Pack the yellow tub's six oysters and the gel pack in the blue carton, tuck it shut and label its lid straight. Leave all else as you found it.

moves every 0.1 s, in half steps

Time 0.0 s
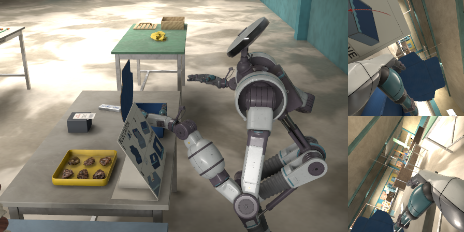C524 R538708858413488453451512587119t521486652i530630654m506630655e703738825 L471703722474489596596491525119t521513652i530370654m506370654e582785629

hold
R500498500 L500498500
R500490500e497500497 L500490500e503496511
R500480500e494496494 L500480500e505490520
R500470500e494490494 L500470500e505480523
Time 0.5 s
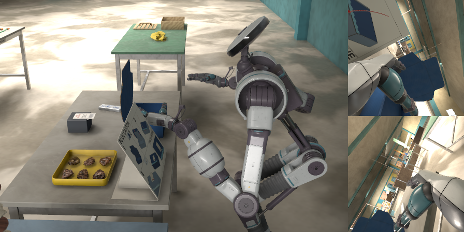C524 R538706858413488453451512587119t521486652i530630654m506630655e703738825 L471701722474489596596491525119t521513652i530370654m506370654e582784631

R500464500e494486494 L500464500e504472518
R500454500e492482494 L500454500e501466518
R500448500e490480496 L500446500e497462520
R500444500e489480497 L500442500e494460520
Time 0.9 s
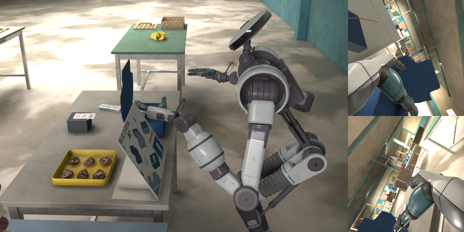C524 R538697858413488453451512587119t521486652i530630654m506630655e701734824 L471692722474489596596491525119t521513652i530370654m506370654e582777635

R500446500e490478496 L500446500e495460515
R500448500501500501500e492476497 L500448500e497460514
R500452500e493474498 L500452500500500503500e500460511
R500456500e494474497 L500456500e503460509
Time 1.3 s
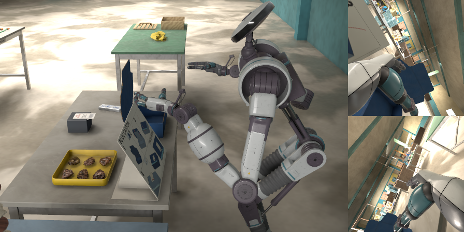C524 R538686858413488453451511587119t521486652i530630654m506630655e699729823 L471681722474488596596492525119t521513652i530370654m506370654e581769638

R500456500e494474497 L500456500e501460507
R500456500e494472497 L500456500e500460508
R500458500e494472497 L500458500e503460509
R500456500e493472496 L500456500e500458508
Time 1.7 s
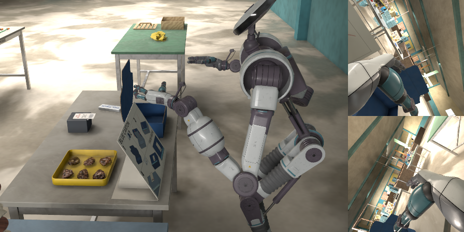C524 R538678858413488453451511587119t521486652i530630654m506630655e698724823 L471673722474488596596492525119t521513652i530370654m506370654e581761639

R500454500e492472497 L500452500e500456508
R500452500499500501500e492472497 L500450500e500454508
R500456500e493470496 L500454500e504454507
R500454500e492470497 L500454500e506454506
